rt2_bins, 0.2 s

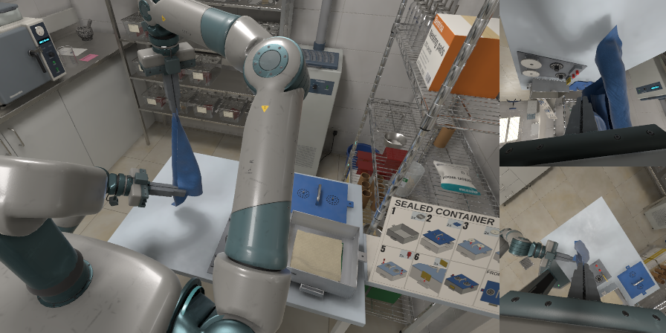R 573 102 493, 5 6 -100, 73 -68 0, 2. L 510 98 202, 50 -73 -46, 82 57 -2, 2. Base. Camera -52 -285 912, 71 19 -68, 27 -96 2

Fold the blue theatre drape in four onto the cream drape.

0 133 126 126 125 132 117 249 126 127 135 148 141 135 249 128 128 128
